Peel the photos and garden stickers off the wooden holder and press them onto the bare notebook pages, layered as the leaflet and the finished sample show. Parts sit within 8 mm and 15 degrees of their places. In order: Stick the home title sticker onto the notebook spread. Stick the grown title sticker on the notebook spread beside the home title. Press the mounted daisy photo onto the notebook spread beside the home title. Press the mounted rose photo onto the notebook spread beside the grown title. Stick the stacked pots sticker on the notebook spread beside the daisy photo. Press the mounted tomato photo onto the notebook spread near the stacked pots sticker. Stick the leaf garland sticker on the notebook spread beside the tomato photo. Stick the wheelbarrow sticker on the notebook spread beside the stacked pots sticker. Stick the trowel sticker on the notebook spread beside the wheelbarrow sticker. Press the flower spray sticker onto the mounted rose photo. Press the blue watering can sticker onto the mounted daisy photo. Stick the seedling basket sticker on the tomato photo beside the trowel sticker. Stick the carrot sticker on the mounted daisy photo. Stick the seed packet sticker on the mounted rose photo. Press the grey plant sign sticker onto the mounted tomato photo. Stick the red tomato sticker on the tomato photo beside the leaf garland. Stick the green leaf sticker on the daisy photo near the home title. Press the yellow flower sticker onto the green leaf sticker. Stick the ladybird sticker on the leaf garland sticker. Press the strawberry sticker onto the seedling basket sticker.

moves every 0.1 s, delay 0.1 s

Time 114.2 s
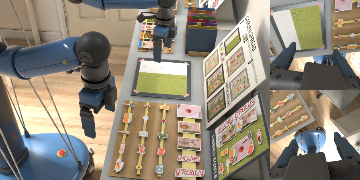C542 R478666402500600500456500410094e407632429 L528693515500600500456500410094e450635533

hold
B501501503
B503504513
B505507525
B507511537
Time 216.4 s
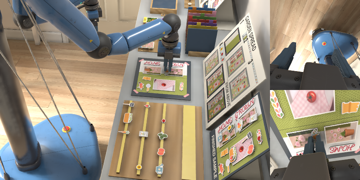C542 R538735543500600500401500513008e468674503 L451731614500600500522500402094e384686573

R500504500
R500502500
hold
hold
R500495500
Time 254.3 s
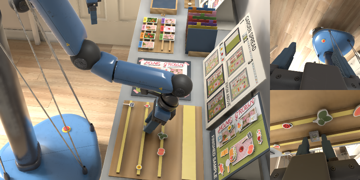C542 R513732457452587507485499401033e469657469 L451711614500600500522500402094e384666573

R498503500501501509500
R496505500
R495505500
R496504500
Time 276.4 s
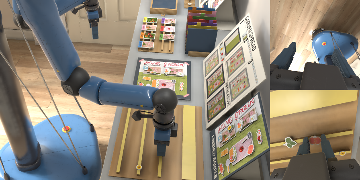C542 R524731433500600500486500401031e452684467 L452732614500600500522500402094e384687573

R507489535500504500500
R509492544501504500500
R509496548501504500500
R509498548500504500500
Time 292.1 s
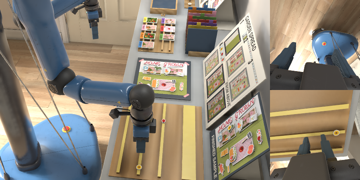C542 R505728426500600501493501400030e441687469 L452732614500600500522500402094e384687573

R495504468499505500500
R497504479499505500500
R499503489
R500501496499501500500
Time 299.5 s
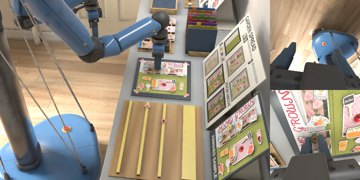C542 R527734548500600500487500401006e461678503 L452732614500600500522500402094e384687573

hold
R500500500
R500503500
R500506500
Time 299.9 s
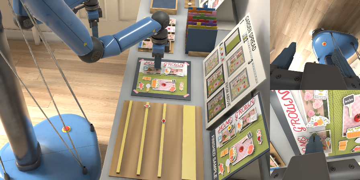C542 R527734548500600500487500401002e461678503 L452732614500600500522500402094e384687573

R500505500
hold
hold
hold
R500496500
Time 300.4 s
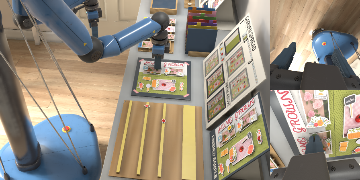C542 R527735548500600500487500401002e461678503 L451732614500600500522500402094e384687573

R500489498500500500529
R500486487
R500488473
R500491459
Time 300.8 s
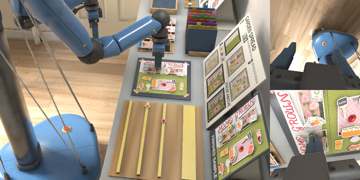C542 R527729540500600501487501401018e460680500 L452732614500600500522500402094e384687573

R501493450
R501496446
R501498445
R501500445
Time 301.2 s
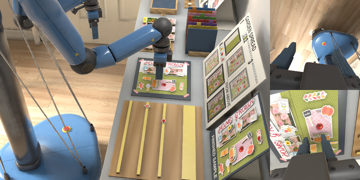C542 R527728519500600501487501401031e454684490 L452732614500600500522500402094e384687573

R501501445
R501500446
R501500446
R501500445
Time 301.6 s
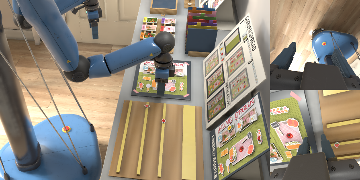C542 R528728495500600501487501401031e450686483 L451732614500600500522500402094e384687573

R501501445
R501501450
R501502456
R501504467
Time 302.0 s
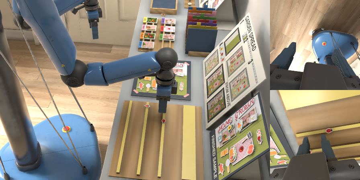C542 R528728473500600501487501401031e449686477 L451732614500600500522500402094e384687573

R501505478
R501503489
hold
hold
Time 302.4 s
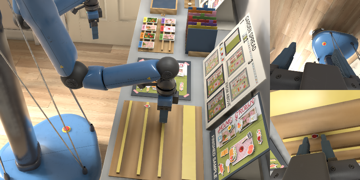C542 R528730467500600501487501401031e450686476 L452732614500600500522500402094e384687573

hold
R500506500499500500500
R501512500
R501512500
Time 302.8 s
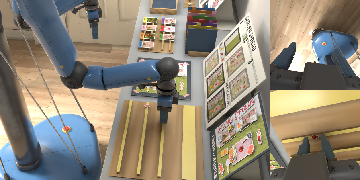C542 R528733467500600500487500401031e450686476 L451732614500600500522500402094e384687573

R500508500
R499505500
hold
R500501500
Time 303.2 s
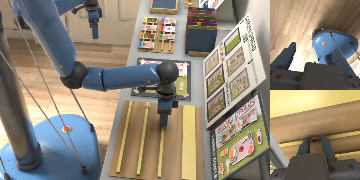C542 R528735467500600500487500401031e449686476 L452732614500600500522500402094e384687573

R500500500500500500481
hold
hold
R500500500
hold
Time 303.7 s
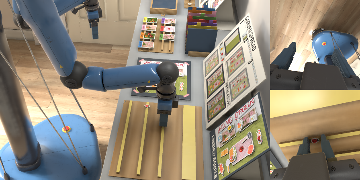C542 R528735467500600500487500401020e449686476 L452732614500600500522500402094e384687573

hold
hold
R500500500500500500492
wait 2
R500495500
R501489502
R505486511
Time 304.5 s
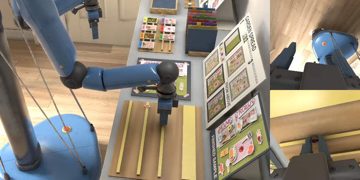C542 R528732468500600500487500401019e450686476 L452732614500600500522500402094e384687573

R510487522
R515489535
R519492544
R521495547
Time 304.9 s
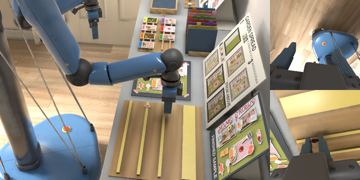C542 R534728481500600499487499401020e456684480 L451732614500600500522500402094e384687573

R521498547
R520500546
R520501545
R519503543
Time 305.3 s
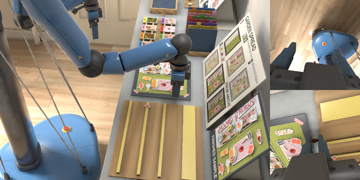C542 R544728501499600499487499401019e466679487 L452732614500600500522500402094e384687573

R517506538
R513510528
R508512519
R504508509
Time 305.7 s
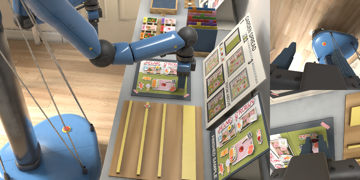C542 R550733515499600499487499401019e473674493 L452732614500600500522500402094e384687573

hold
hold
hold
hold
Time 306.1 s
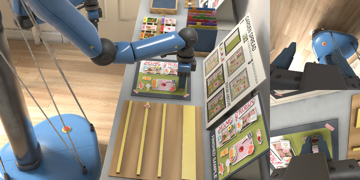C542 R550733515500600500487500401019e473674493 L451732614500600500522500402094e384687573

R500504500
R500508500
R500507499
R500505499500500500510
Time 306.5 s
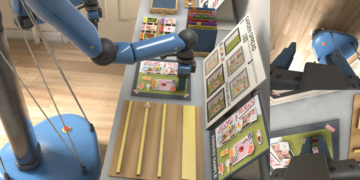C542 R550735515500600500487500401019e474674493 L452732614500600500522500402094e384687573

R500502500500500500505
hold
hold
hold
R500500500
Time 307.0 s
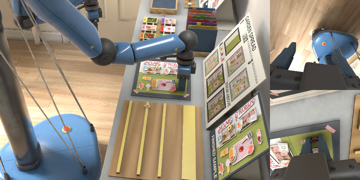C542 R550736515500600500487499401020e474674493 L452732614500600500522500402094e384687573

hold
hold
R500499500
R500496500
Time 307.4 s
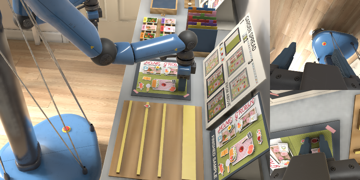C542 R550736515500600500487499401024e474674493 L452732614500600500522500402094e384687573

R500493500
hold
hold
R500500500500500500483
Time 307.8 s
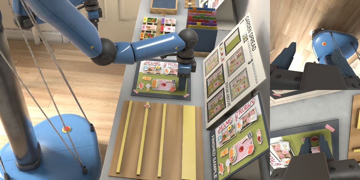C542 R550734515500600500487499401024e474674493 L451732614500600500522500402094e384687573

hold
hold
hold
hold
hold
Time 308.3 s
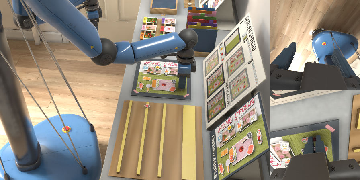C542 R550734515500600500487500401004e474674493 L452732614500600500522500402094e384687573

hold
R500503500
R500506500
hold
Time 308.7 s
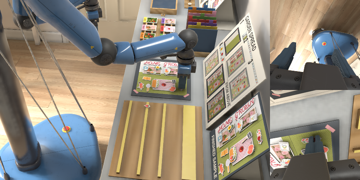C542 R550735515500600500487499401004e474674493 L451732614500600500522500402094e384687573

R500502500
hold
hold
R500496500
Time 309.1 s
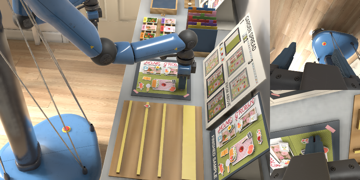C542 R550735515500600500487500401004e474674493 L451732614500600500522500402094e384687573

R498489499500500500524
R491485493
R483486486
R474489480
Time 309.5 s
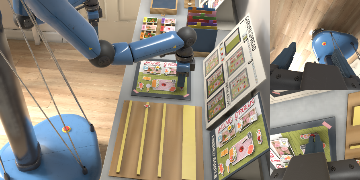C542 R547730512500600500487500401009e470677491 L452732614500600500522500402094e384687573

R467492475
R464496472
R464499472
R465500472
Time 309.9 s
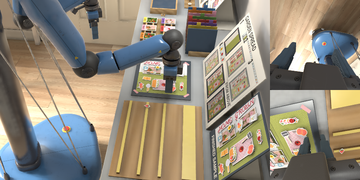C542 R532728501500600500487500401028e455684485 L451732614500600500522500402094e384687573

R465501473
R467502475
R471503478
R479504483
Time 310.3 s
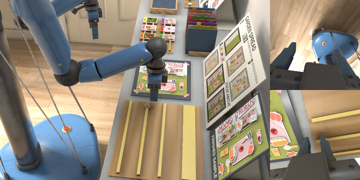C542 R517728490500600500487500401028e440688481 L451732614500600500522500402094e384687573

R486505489
R493503495
R498501498500500500500
hold
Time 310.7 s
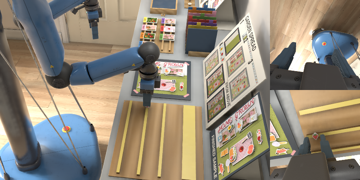C542 R513730487500600500487500401028e436688480 L452732614500600500522500402094e384687573

hold
R500507500
R500513500
R500512500
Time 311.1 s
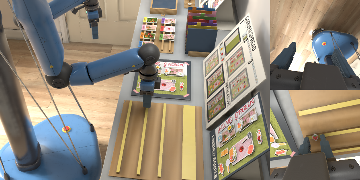C542 R514733487500600500487500401028e435688480 L451732614500600500522500402094e384687573

R499508500
R500504500
R500502500
hold
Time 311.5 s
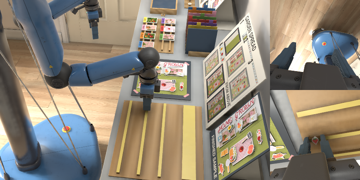C542 R514735487500600500487500401028e435689480 L451732614500600500522500402094e384687573

hold
R500500500500500500482
hold
hold
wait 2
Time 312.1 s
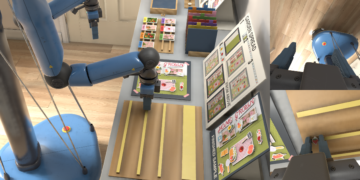C542 R514735487500600500487500401016e435689480 L452732614500600500522500402094e384687573

hold
hold
R500500500500500500493
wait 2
R500494500
R500489502
R503487513500503500500
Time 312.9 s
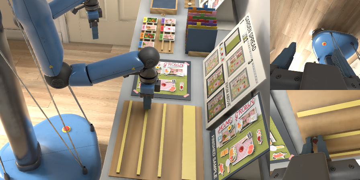C542 R514733487500600500487500401015e435688480 L452732614500600500522500402094e384687573

R507487526500507500500
R511489538500508501500
R513493547501508501500
R513499548501509500500
